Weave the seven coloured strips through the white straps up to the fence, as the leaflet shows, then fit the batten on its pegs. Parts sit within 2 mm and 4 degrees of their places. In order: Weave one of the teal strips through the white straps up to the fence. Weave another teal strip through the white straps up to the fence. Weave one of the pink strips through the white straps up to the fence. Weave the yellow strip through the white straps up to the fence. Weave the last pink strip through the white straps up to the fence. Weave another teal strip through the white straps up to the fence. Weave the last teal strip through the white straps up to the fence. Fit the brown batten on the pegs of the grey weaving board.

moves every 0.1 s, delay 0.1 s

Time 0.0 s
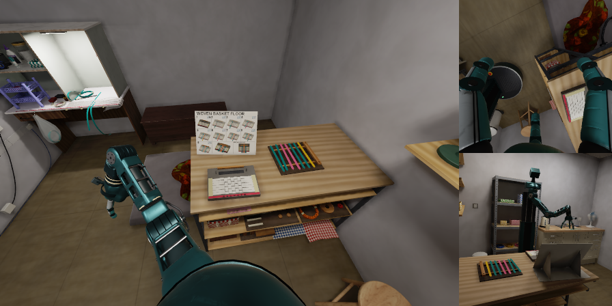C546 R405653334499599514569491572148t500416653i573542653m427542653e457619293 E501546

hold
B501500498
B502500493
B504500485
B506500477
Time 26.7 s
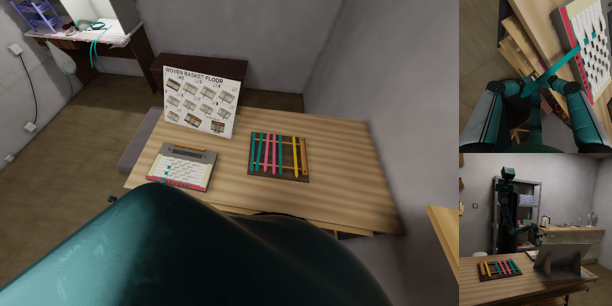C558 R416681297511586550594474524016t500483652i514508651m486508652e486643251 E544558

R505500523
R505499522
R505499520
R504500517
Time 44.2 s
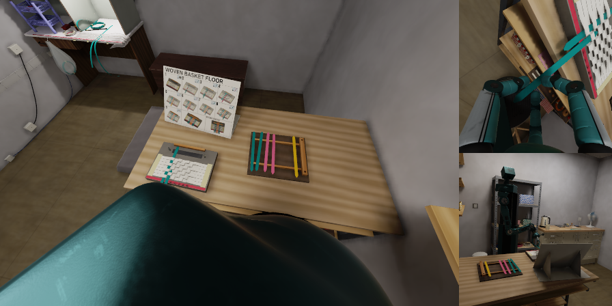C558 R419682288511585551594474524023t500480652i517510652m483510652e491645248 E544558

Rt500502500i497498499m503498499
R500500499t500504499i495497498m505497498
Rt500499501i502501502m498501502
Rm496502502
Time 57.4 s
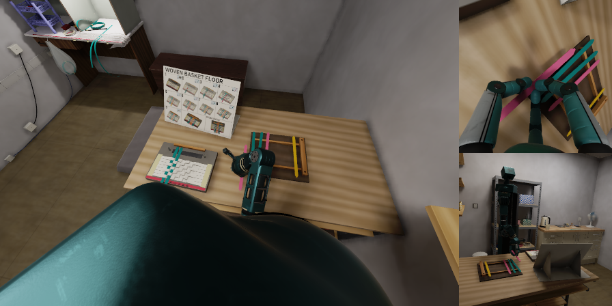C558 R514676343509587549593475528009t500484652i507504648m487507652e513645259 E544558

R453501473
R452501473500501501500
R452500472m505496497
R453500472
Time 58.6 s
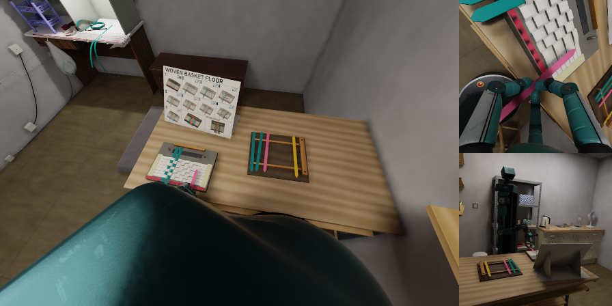C558 R454676307511586550593474525009t500484651i507504648m487508652e509647243 E544558

R453500472m506495497
R455500473m505495497
R459501476m505495497
R470502482m505495497
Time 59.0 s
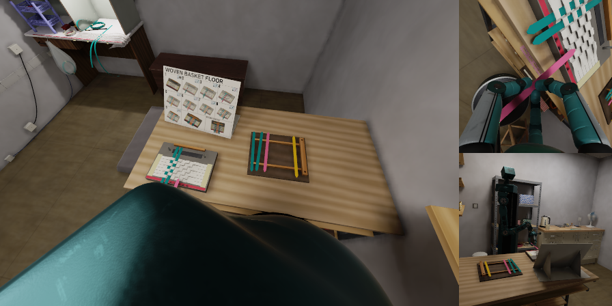C558 R434676295511586550594474524009t500484651i507504648m487507652e500646247 E544558

R482504489m505495497
R492504495m505495497
R496502498m505495497
Rm505495497
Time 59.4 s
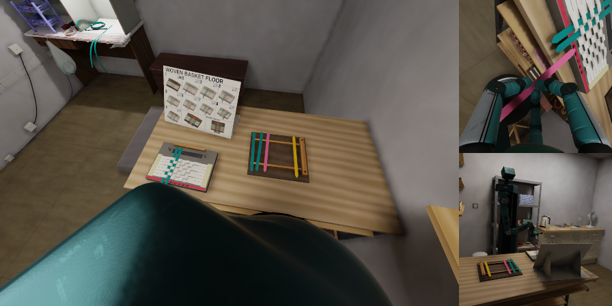C558 R425677290511586550594474524009t500484651i507504648m487508652e495645247 E544558

Rm505495497
Rm505495497
Rm505495497
Rm505495497
Rm505495497
Rm505495497
Rm505495497
R500500501m505495497
R501503505499501500500m505495497
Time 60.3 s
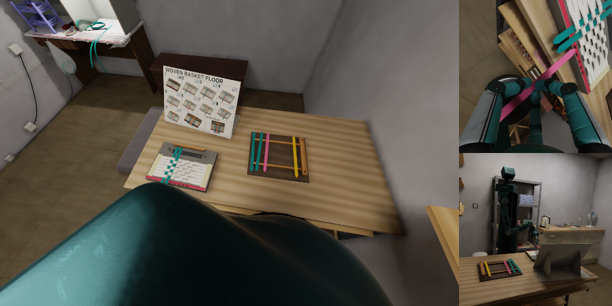C558 R424677289510586549594475525009t500484651i507504648m487508652e494645247 E544558

R503505510498502500500m505495497
R504506513m505495497
R503505514499501500500m505495497
R503503514500501500500m505495497
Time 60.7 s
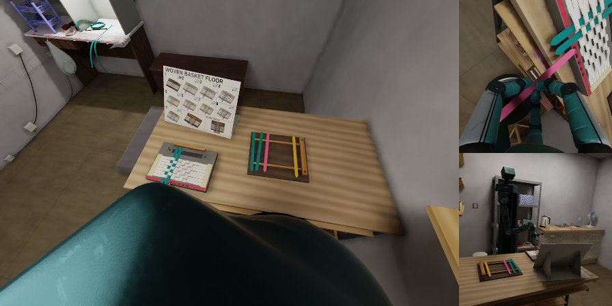C558 R425679293511587548594475523009t500484651i507504648m487508652e494645248 E544558

R503502515m505495497
R504501516501500500500m505495497
R504501517m505495497
R504501517501500500500m505495497
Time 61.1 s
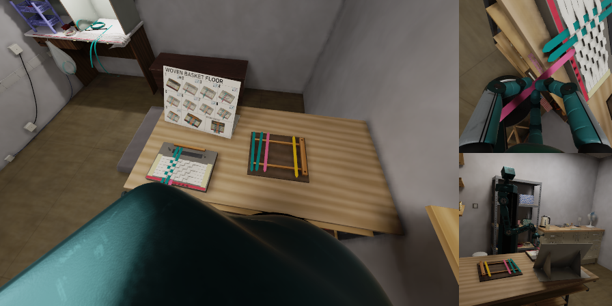C558 R427680299512587548594475523009t500484651i507504648m487508652e494645250 E544558

R504501517501500500500m505495497
R504500516m505495497
R503500514501500500500m505495497
R502500509m505495497
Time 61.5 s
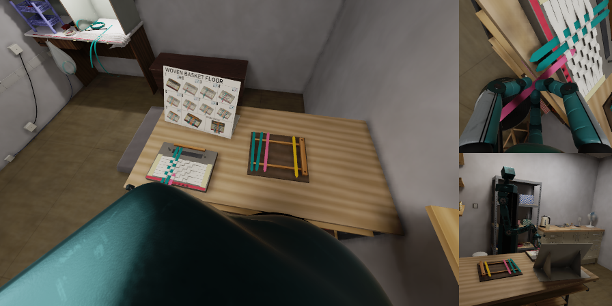C558 R428681306512587549594475522009t500484651i507504648m487508652e493645252 E544558

Rm505495497
Rm505495497
Rm505495497
Rt500504498m504496498
Rt500501499m501499499
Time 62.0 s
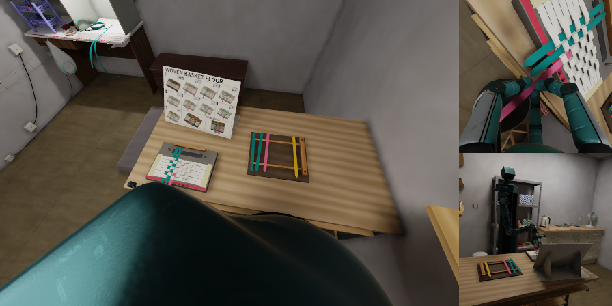C558 R429681309512586549594475522009t500484651i507504648m487508652e493645252 E544558

Rt500499500m499500500
Rt500499500i501501500m499501500
Rt500498500i502501500m499501500
Rt500498500i503502500m498501500
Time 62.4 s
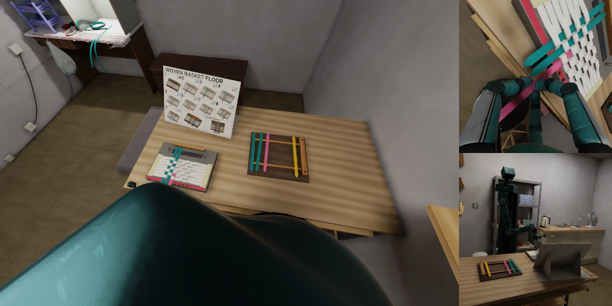C558 R429681309512586549594475522012t500482652i507504648m485508652e493645252 E544558

Rt500496500i504502501m497502500
Rt500497500i506504502m497502500
Ri507504502m497502500
Rt500499501i507504503
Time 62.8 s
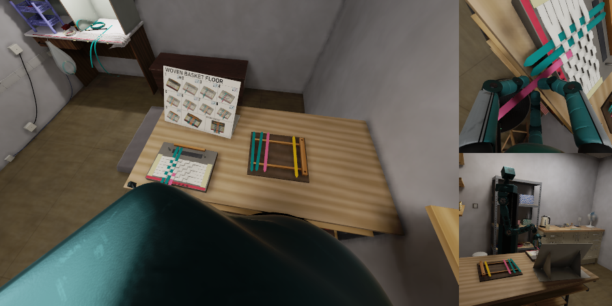C558 R429681309512586549594475522021t500479652i512507650m482510652e493645252 E544558

R500500499i505503502
R498501491i504502502
R496501482
R493502471
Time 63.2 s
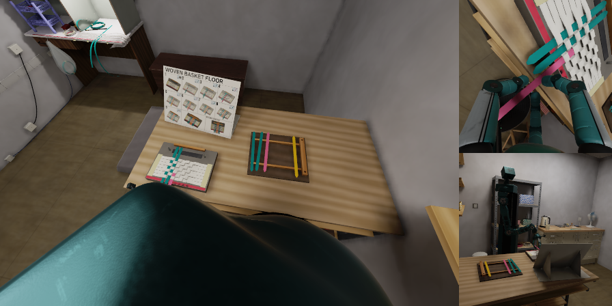C558 R428681306512586549594475522027t500478653i519511652m481511652e493645252 E544558

R492502464t500502500i499499500m501499500
R492502462501499500500t500503499i496498499m503498499
R492502464t500502500i498499500m501499500
R494502473500499500500t500502499i498499499m502499499
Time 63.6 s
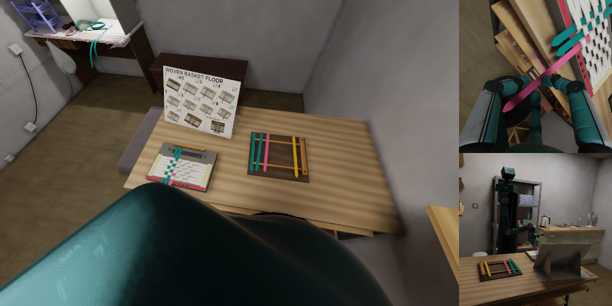C558 R425682292511586550594474523023t500480652i517510652m482510652e495646248 E544558

R496501483500499500500t500505498i494497497m505497498
R498501491t500500501i500500501m500500501
R499501496t500498501i502501501
Rt500501500i500500501m501500500
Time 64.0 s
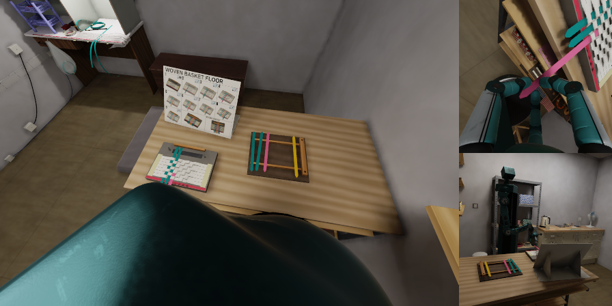C558 R423682285511586551594475524019t500482652i515509652m484509652e496646246 E544558

R500500499t500499500i501501500m499500500
hold
Rm499501501
hold
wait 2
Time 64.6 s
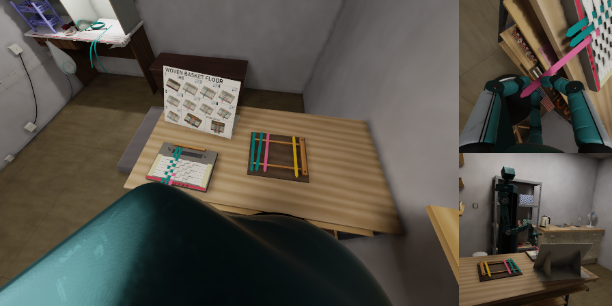C558 R423682285511586550594475524022t500480652i517510652m483510653e496646246 E544558

R500501499500499499500t500502500i498499500m503498500
Rt500505500i497498500m505497500
hold
Rt500501500m503499499
Rt500501499i499499499m503498498
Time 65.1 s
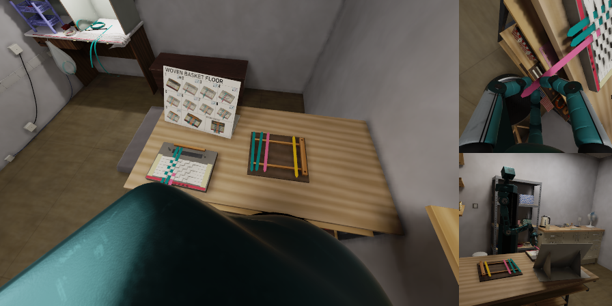C558 R423683284511586550593474524016t500484653i514508652m486508653e496646246 E544558

Rt500503499i497499499m505497498
R500499501m504498499
R501496504
R502494508
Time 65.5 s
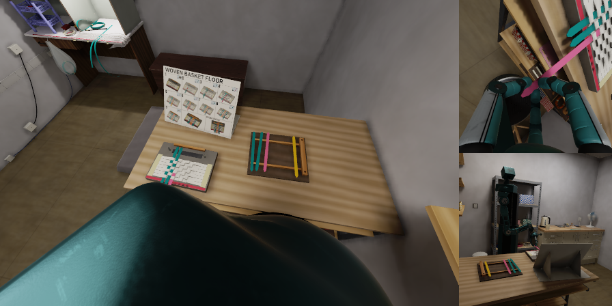C558 R423682285511586550593474524014t500484653i512507651m486508653e495646246 E544558

R503495514
R505498519
R505499522
R505500523
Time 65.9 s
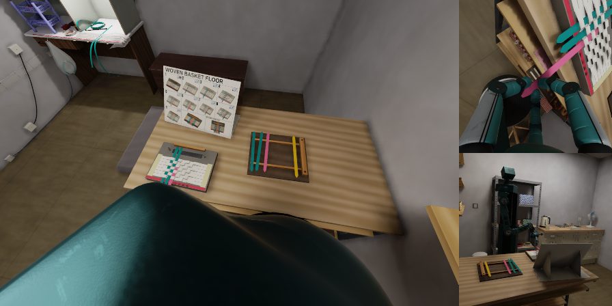C558 R425681291511586550593474524013t500484653i511507651m486508653e495646247 E544558

R505500523
R505500522
R505499522
R505500522
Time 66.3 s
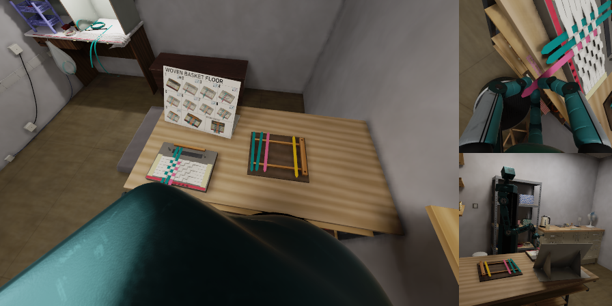C558 R427681301511586550593474524013t500484653i511507651m486508653e495645249 E544558

R505500521
R504500517
R502499510
hold
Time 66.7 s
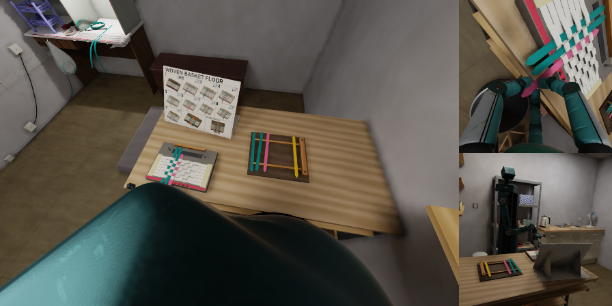C558 R429681309511586550593474524013t500484653i511507651m486508653e494645252 E544558

R500500500
hold
Rt500502499m503498498
Rt500501500m501499500
Rt500499500m499500500
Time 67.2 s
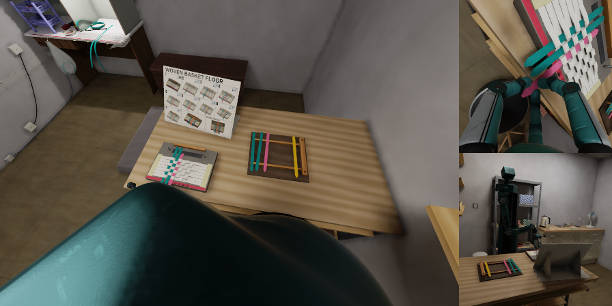C558 R429681309511586551593474524013t500484653i511507651m486508653e493645252 E544558

Rt500499500i501501500m499501500
Rt500498500i502501500m498501500
Rt500497500i503502500m498501500
Rt500495500i506503501m494503500
